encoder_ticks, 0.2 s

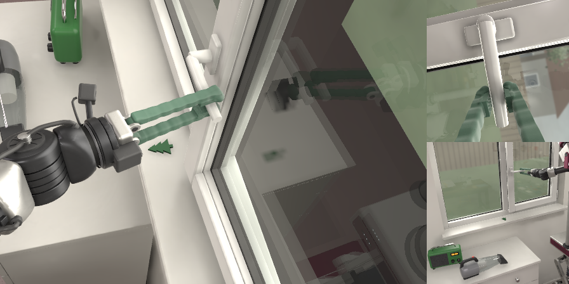R joints -55 -13 -8 118 -114 35 -154, 499 266 636, 97 26 -2, 2 2 100, 13. Torso joints 261. Camera 297 -119 1174, 29 49 -83, 95 -28 16
1421,1895,1951,3395,749,2449,291,13,261

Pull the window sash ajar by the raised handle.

1424,1819,1967,3441,734,2410,274,0,261
